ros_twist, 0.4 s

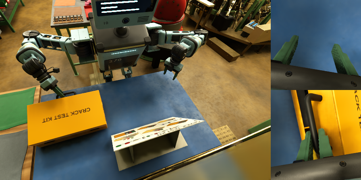R 319 -425 138, 50 41 -76, 83 0 55, 12. L 353 282 140, -1 0 -100, 87 49 -1, 67. Base. Camera 875 -202 812, -56 24 -80, 33 94 6

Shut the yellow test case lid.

right_twist: {linear: {x: -0.029, y: 0.000, z: -0.085}, angular: {x: -0.01, y: -0.07, z: 0.02}}
right_gripper: {position: 0.009}
left_twist: {linear: {x: 0.000, y: 0.000, z: 0.000}, angular: {x: 0.00, y: 0.00, z: 0.00}}
left_gripper: {position: 0.067}
cmd_vel: {linear: {x: 0.000, y: 0.000}, angular: {z: 0.000}}
